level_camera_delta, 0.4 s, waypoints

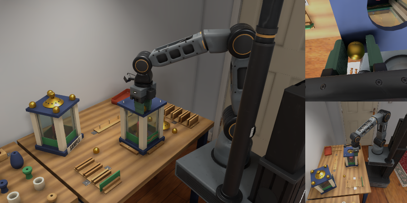R -26 516 895, -1 100 -1, 61 1 79, 33. Base. Camera 1516, 1 48 88, 100 -2 0

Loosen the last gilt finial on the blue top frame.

R500500500499599499500 B500500500
